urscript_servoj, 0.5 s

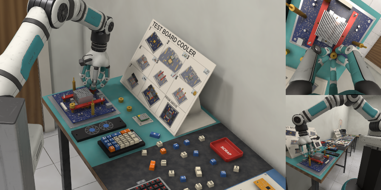R joints 21 54 71 4 67 -28, 642 -200 57, -16 13 -98, 98 11 -15, 27, tips 0 -21 146, 21 -6 146, 13 18 147, -13 18 147, -20 -7 146. Torso joints 708. Base. Camera -953 -409 1085, 83 1 -56, 3 -100 4
servoj([0.3583, 0.9403, 1.2327, 0.0708, 1.1686, -0.4891])
rq_move(211)
set_thumb([0.000, -0.021, 0.146])
set_index([0.021, -0.006, 0.146])
set_middle([0.013, 0.018, 0.147])
set_ring([-0.013, 0.018, 0.147])
set_little([-0.020, -0.007, 0.146])
set_torso([0.708])
set_base([0.000, 0.000, 0.0000])

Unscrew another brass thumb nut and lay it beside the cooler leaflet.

servoj([0.3574, 0.9439, 1.2265, 0.0691, 1.1763, 0.5457])
set_middle([0.013, 0.018, 0.146])
set_ring([-0.014, 0.017, 0.147])
set_little([-0.021, -0.006, 0.146])
set_base([0.000, 0.000, 0.0003])
